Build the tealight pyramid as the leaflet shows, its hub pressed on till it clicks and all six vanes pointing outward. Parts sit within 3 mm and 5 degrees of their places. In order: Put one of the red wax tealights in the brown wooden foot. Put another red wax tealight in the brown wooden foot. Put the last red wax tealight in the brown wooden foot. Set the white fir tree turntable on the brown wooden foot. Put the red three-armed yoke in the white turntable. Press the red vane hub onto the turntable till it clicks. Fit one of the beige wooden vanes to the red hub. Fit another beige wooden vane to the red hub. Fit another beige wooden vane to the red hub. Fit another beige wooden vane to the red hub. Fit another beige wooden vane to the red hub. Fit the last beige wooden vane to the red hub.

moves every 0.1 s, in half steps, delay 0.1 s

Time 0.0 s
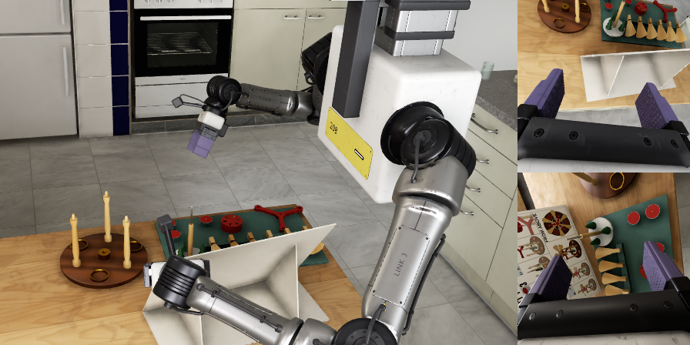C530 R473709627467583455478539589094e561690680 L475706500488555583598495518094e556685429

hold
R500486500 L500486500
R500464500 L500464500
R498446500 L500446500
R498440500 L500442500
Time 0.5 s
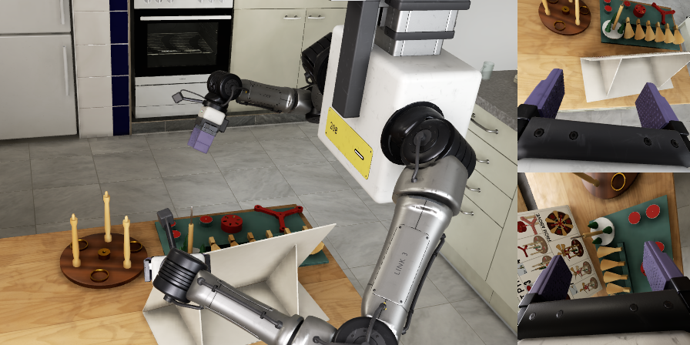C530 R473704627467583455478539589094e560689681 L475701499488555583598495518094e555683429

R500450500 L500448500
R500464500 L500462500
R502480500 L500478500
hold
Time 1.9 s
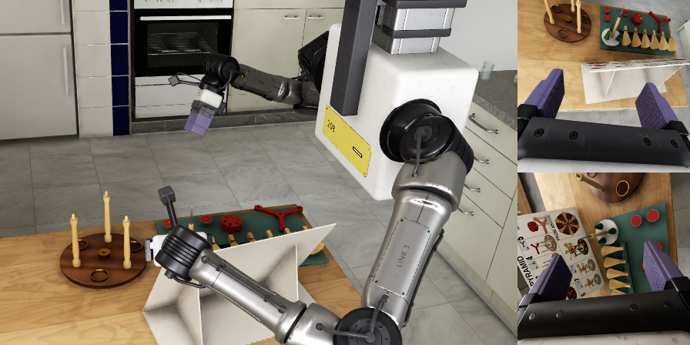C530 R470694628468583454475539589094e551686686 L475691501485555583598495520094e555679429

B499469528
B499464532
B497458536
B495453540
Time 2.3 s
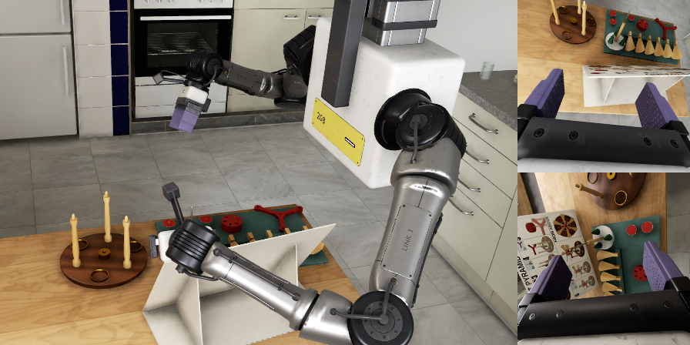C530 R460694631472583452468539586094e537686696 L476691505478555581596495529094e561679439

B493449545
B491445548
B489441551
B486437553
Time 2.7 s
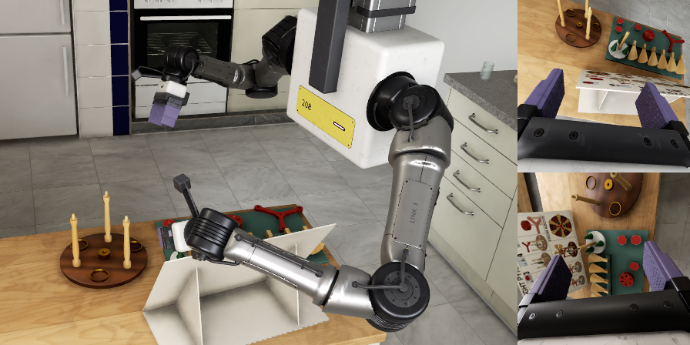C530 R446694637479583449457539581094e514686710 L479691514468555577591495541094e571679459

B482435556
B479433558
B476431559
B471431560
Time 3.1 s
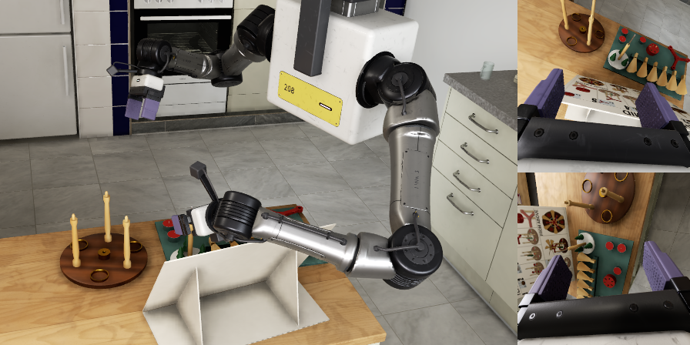C530 R431694644488583446444539573094e486686727 L483691528455555571583495556094e583679488

B468432560
B466433561
B463435561
B460438560
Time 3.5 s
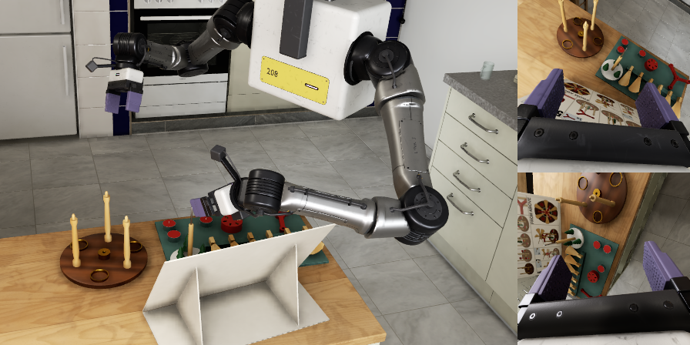C530 R418694651497583444432539562094e457686743 L490691547443555562572496570094e595679525

B458441559
B457445557
B457449555
B458454552
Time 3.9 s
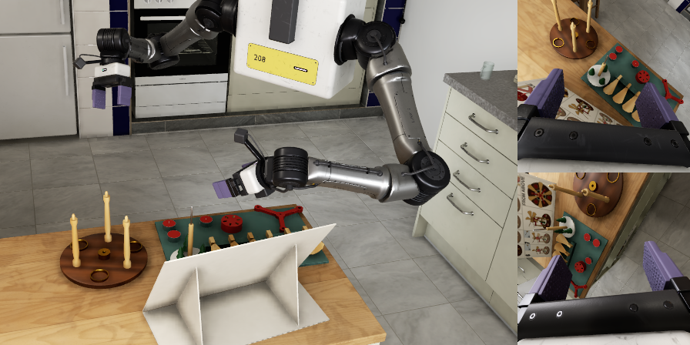C530 R410694658507583445422539549094e432686755 L499691568434555551559495581094e606679564

B458458550
B460463547
B462467543
B466472539
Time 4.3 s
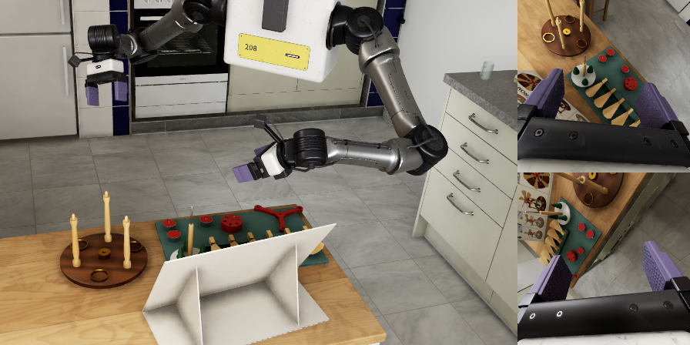C530 R407694664515583447416539537094e413686763 L508691587427555541546495588094e613679600

B469476535
B472481531
B476484526
B481487521
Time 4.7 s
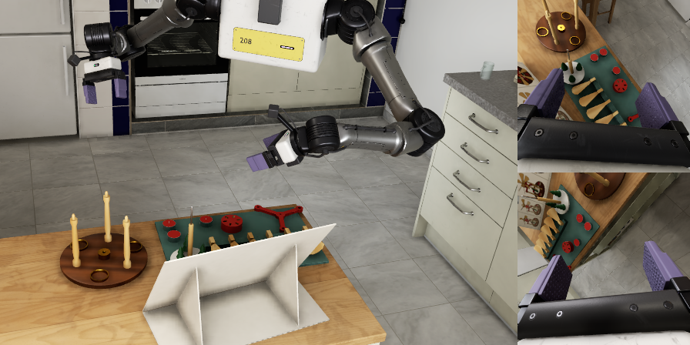C530 R406694667520583448413539529094e402686766 L515691601423555534537495593094e618679626

B485491516
B490494511
B495497506
hold
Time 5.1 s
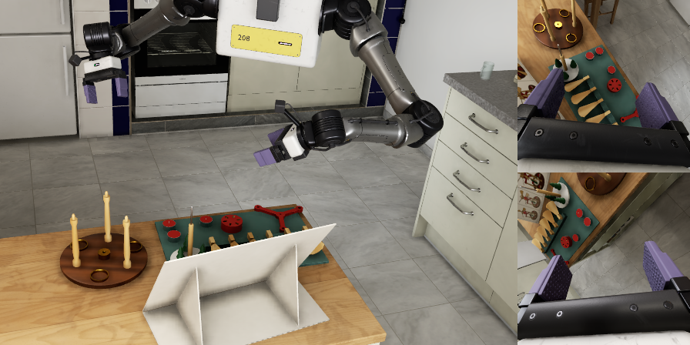C530 R406694669522583449411539525094e397686768 L517691607422555530533495594094e620679638

hold
hold
hold
hold
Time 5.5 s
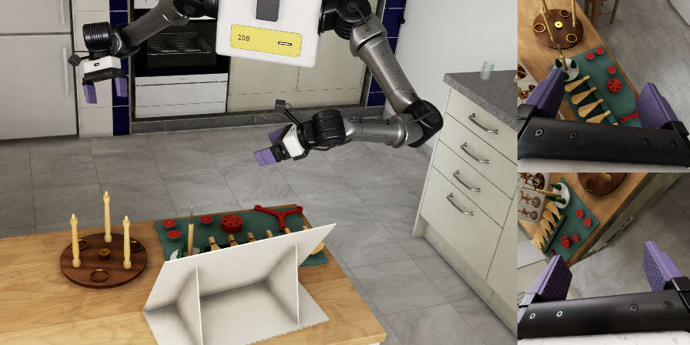C530 R406694668522583449411539525094e397686768 L517691607422555530533495594094e620679639

hold
R500506500 L500506500
R500514500e500514500 L500514500e500514500
R500526500e498528500 L500526500e500528500
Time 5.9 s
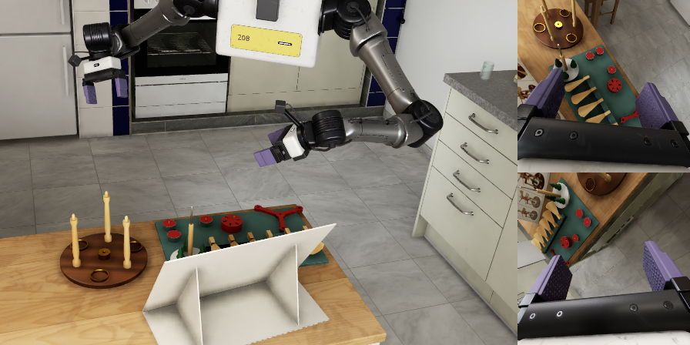C530 R406695668522583449411539525094e397686768 L517692607422555530533495594094e620679639

R500534500e498538498 L500536500e500538498
R500542500e500542500 L500542500e500542500
R500552500e504546502 L500552500e500546502
R500552500e504546502 L500552500e500546502
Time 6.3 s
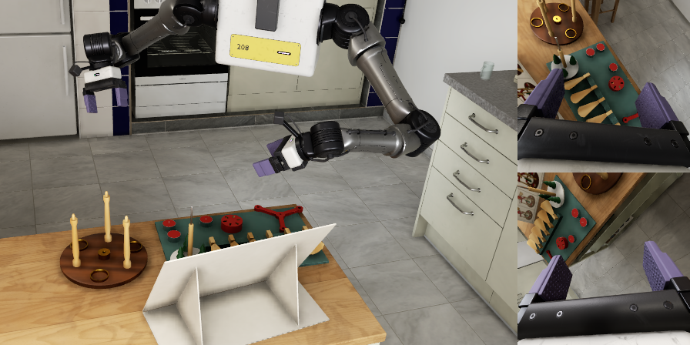C530 R406703668522583449411539525094e397693768 L517700607422555530533495594094e620686639

R500548500e504544502 L500548500e500546502
R500542500e500542500 L500540500e500542500
R500544500e500544500 L500544500e500544500
R500542500e498542500 L500542500e500542500
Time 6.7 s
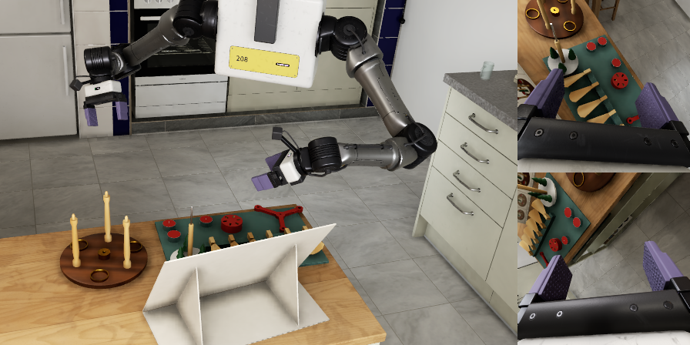C530 R406713668522583449411539525094e398703768 L517710607422555530533495594094e620696639

R500542500e500542500 L500542500e500542500
R500540500e500542500 L500540500e500540500
R500542500e500542500 L500542500e500542500
R500540500e500542500 L500540500e500542500
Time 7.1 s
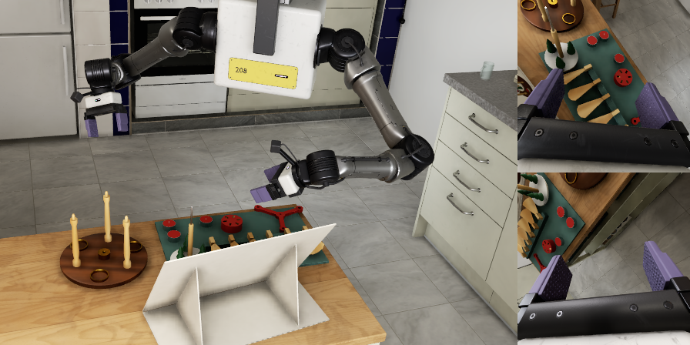C530 R406722668522583449411539525094e398712768 L517719607422555530533495594094e620705639

R500542500e500542500 L500542500e500542500
R500542500e500542500 L500542500e500542500
R500544500e500542500 L500544500e500542500
R500542500e500542500 L500542500e500542500
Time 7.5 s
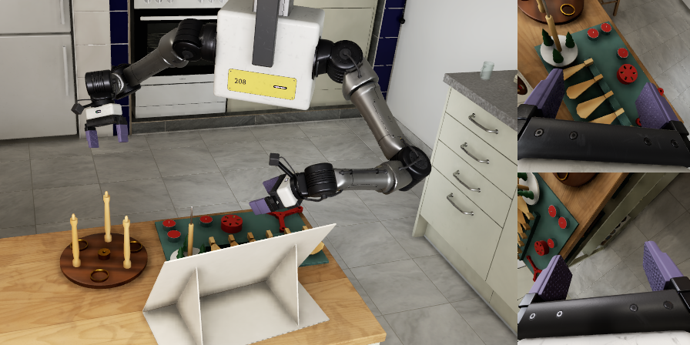C530 R406731668522583449411539525094e398721768 L517728607422555530533495594094e620714639

R500540500e498540500 L500540500e500542500
R500538500e498542500 L500540500e500542500
R500540500e500542500 L500542500e500542500
R500540500e500542500 L500540500e500540500
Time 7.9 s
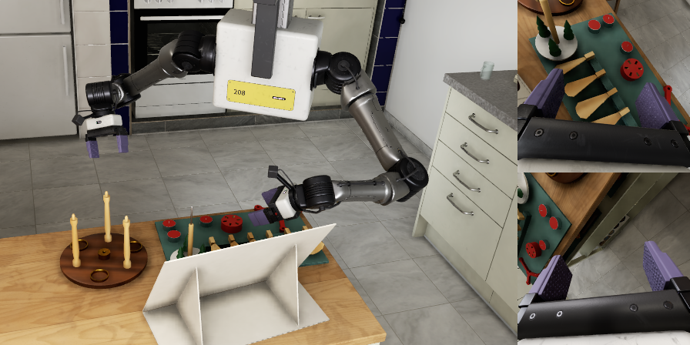C530 R406740668522583449411539525094e397730768 L517737607422555530533495594094e620723639

R500540500e500540500 L500538500e500540500
R500536500e498538500 L500534500e500538498
R500526500e494534498 L500526500e502534496
R500516500e494522498 L500516500e502520496
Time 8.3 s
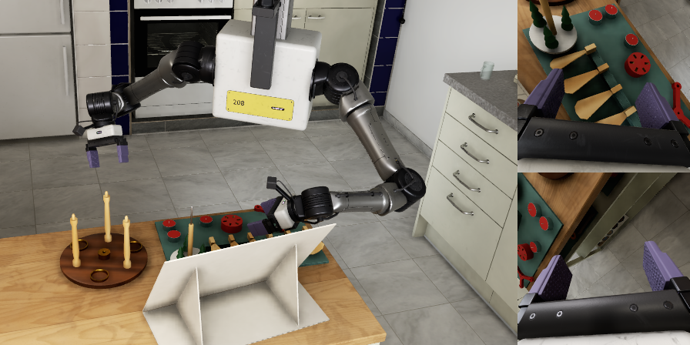C530 R406748668522583449411539525094e397738768 L517745607422555530533495594094e620732639

R500506500 Le500508500
hold
hold
hold
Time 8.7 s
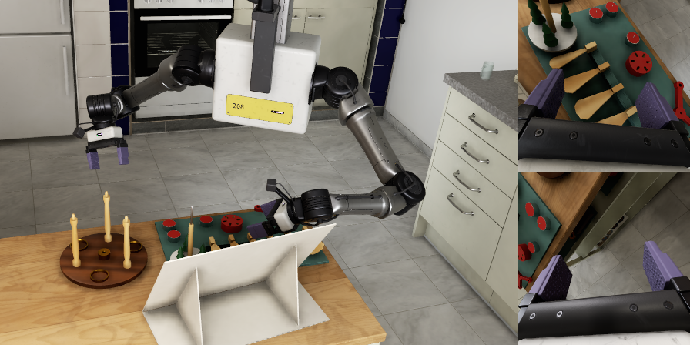C530 R406749668522583449411539525094e397741768 L517746607422555530533495594094e620734639

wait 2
R502500498
R506502494500500498500
R510502488
R514502484498498496500e500514482
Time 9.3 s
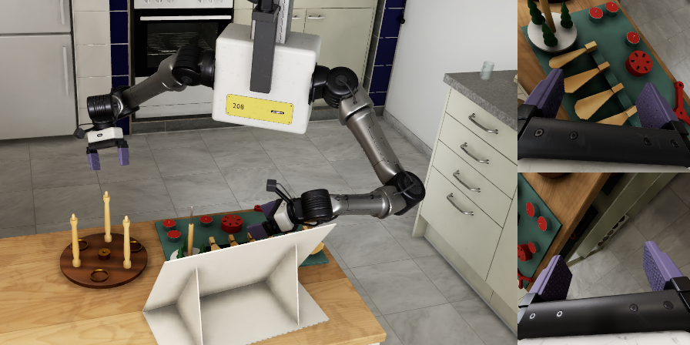C530 R407749668523583449412540525094e396741767 L517746607422555530533495594094e620734639

R520502478496498494500e501518476
R527504475498498494500e499518472
R531504471498496494500e497516466
R535502465496496494500e497518462
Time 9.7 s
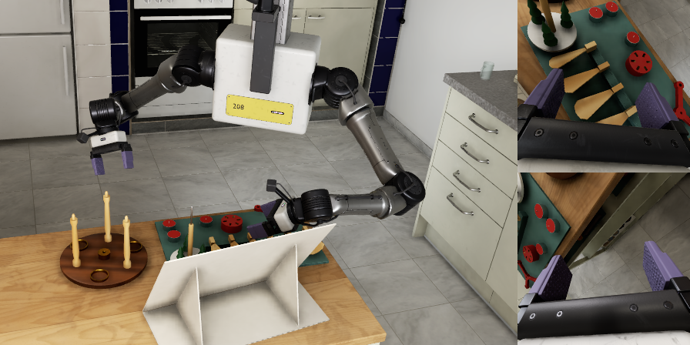C530 R411749663527581448413543523094e396744763 L517746607422555530533495594094e620734639

R541502461496496492500e497518456
R545500459498494492500e495518452
R549498457498492492500
R553496455496492492500
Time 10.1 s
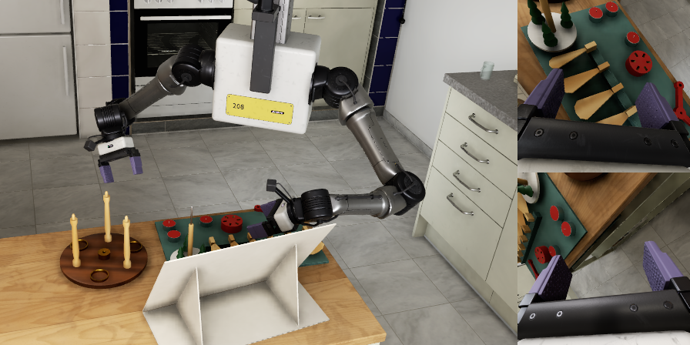C530 R420750654533579448415548519094e395747753 L517746607422555530533495594094e620734639

R559494453496492492500
R563492453498492494500
R565490455498490494500e492508428
R567488457498490496500e490500428
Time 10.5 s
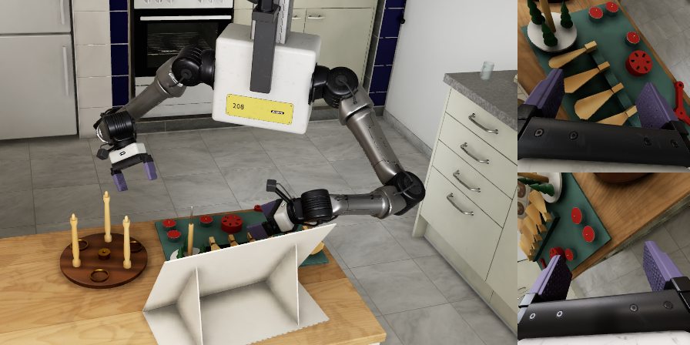C530 R433748645540576449416553512094e394751740 L517746607422555530533495594094e620734639

R569488459498490498500e492496426
R571486459498488498500e492492422
R569486463498488500500e492488422
R567486467498488502500e492482420
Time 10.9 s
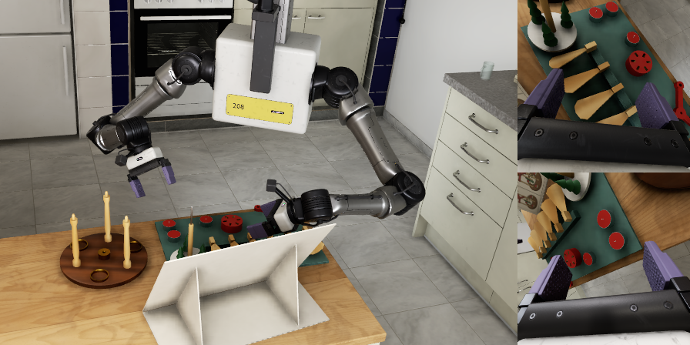C530 R448746636545575452416554505094e392750723 L517746607422555530533495594094e620734639

R565486473498488504500e492476422
R563488475500490506500e492470422
R558490479500490508500e492464424
R552492481500492510500e492460426
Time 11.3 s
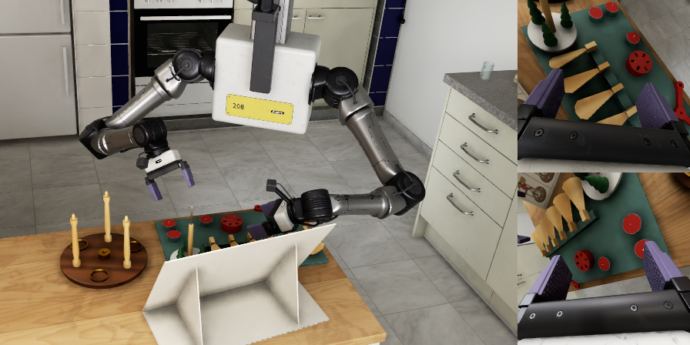C530 R462743630546576455414551498094e390746706 L517746607422555530533495594094e620734639

R546496485500492512500e487456432
R538498489498494512500e491448436
R532500491498496514500e491446442
R524502491498496516500e493444444
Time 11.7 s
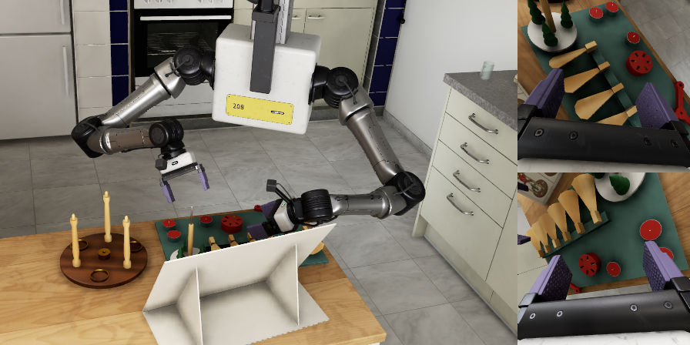C530 R471742627541580456410542493094e389736691 L517746607422555530533495594094e620734639

R518504490498496516500e493442448
R510506492500498516500e493440454
R502506492498500516500e495440460
R496506492498502518500e495440464
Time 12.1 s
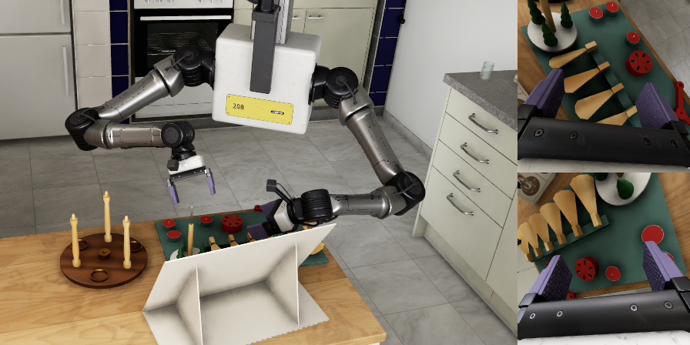C530 R474744625532584456405531491094e387724680 L517746607422555530533495594094e620734639

R490508492498504518500e495440468
R486506492498504516500e495442474
R480506492498504516500e494446480
R478506492496504516500e496446482
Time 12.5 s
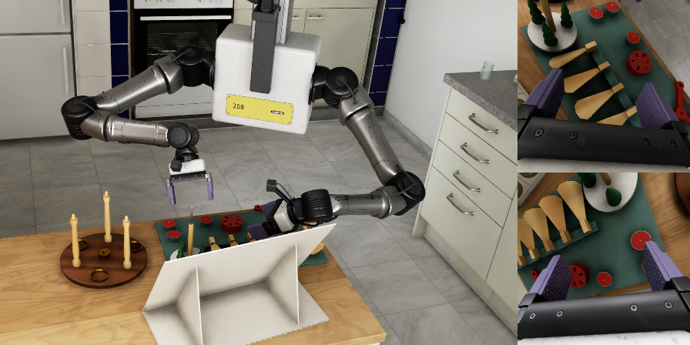C530 R472745623520586453402519493094e386712674 L517746607422555530533495594094e620734639

R478504492496506514500e496446484
R476504491498506512500e498454488
R476502491498506512500e496462492
R476502493498504510500e496464496
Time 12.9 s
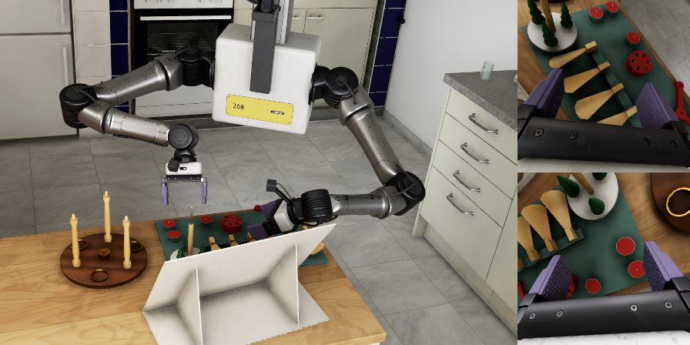C530 R467746621509586451400509497094e385701670 L517746607422555530533495594094e620734639

R478500496498504510500e496464496
R480500496498504508500e500472496
R484500496498504506500e502478496
R488500498498502504500e502482498
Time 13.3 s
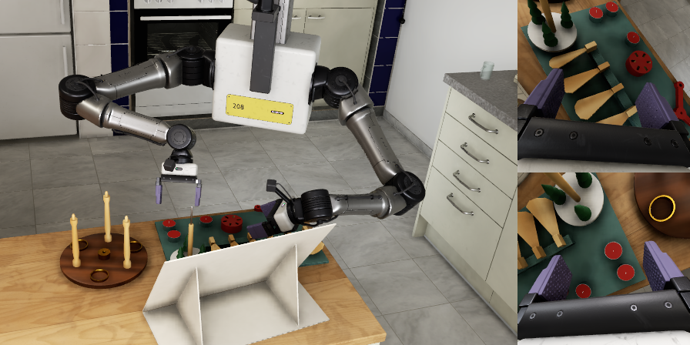C530 R463746620502586449400502500094e385694669 L517746607422555530533495594094e620734639

R490498498498502504500e498486500
hold
hold
hold
R500526500500500500460
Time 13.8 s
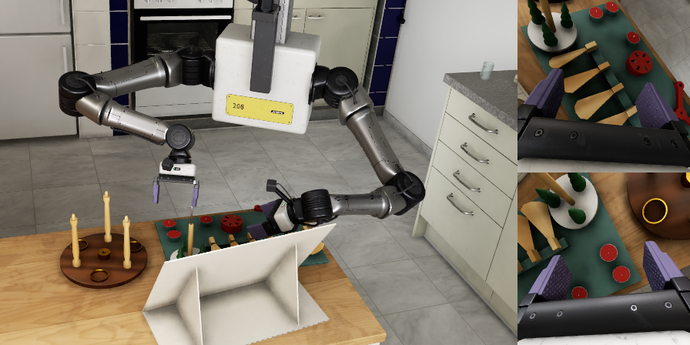C530 R461746620500585448400500501094e385691669 L517746607422555530533495594094e620734639

R500552500
R500568500
R502568500e506536498
R500556500e508526496
